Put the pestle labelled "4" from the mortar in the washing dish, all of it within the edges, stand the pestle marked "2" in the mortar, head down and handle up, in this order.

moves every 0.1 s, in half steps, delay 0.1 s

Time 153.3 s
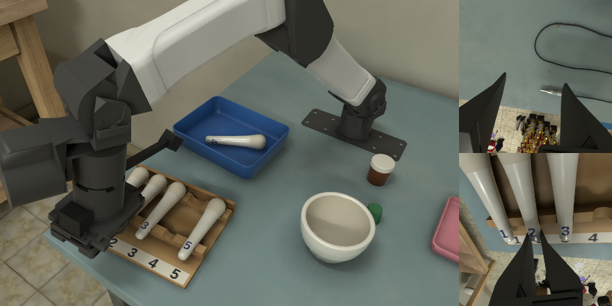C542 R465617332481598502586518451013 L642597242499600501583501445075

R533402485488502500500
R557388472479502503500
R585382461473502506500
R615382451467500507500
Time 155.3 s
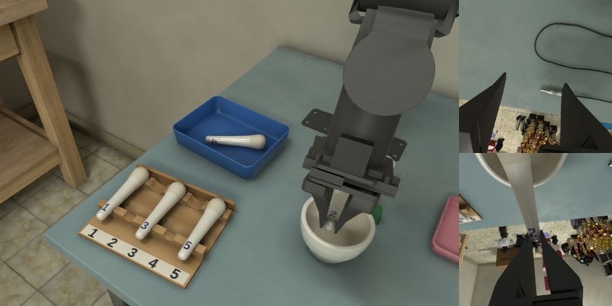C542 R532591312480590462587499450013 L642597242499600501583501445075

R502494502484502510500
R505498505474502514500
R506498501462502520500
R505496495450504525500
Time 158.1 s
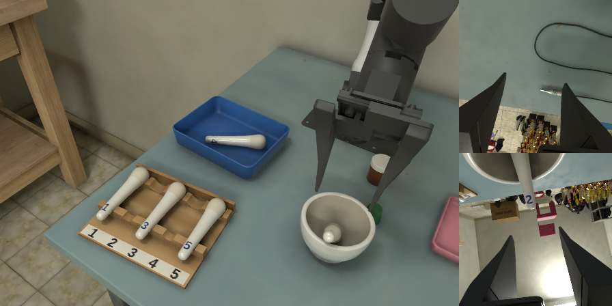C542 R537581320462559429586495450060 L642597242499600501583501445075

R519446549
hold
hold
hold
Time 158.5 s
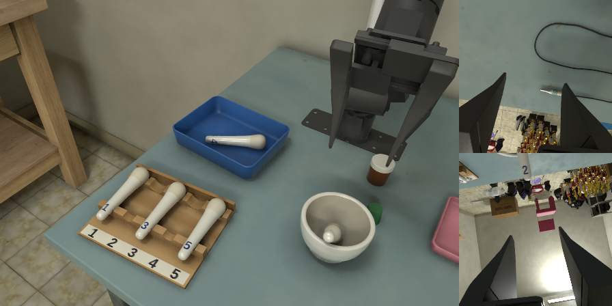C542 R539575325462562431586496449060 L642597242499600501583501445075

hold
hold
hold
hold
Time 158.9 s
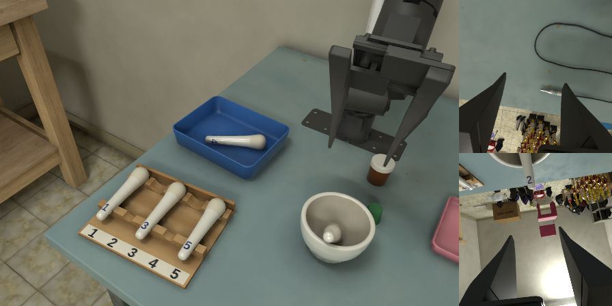C542 R539576326463563432586496449060 L642597242499600501583501445075

hold
hold
hold
hold
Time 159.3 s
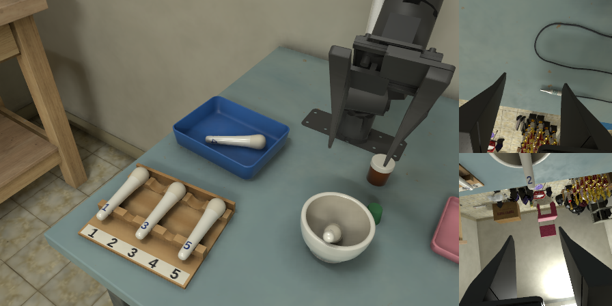C542 R539576326463564432586496449060 L642597242499600501583501445075

hold
hold
hold
hold
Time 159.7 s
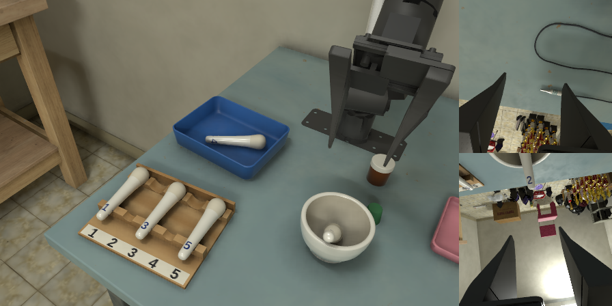C542 R539576326463564432586496449060 L642597242499600501583501445075

done
